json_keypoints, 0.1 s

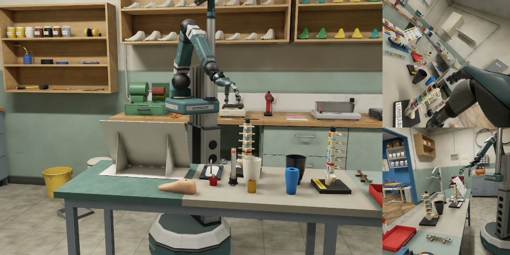R 15 549 347, -2 34 -94, -5 94 34, 96, tips 15 -11 123, 21 104 125, 4 105 125. Base. Camera 972 2116 546, -41 -89 -18, -91 42 0
{"arm": {"points": [17.2, 508.1, 459.5, 17.6, 494.8, 326.9, 11.9, 603.6, 366.7], "thumb": [15.0, -11.1, 123.3], "index": [20.7, 103.6, 124.9], "middle": [3.9, 105.3, 125.2]}, "base": [0.0, 0.0, 0.000]}

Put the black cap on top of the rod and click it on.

{"done": true}
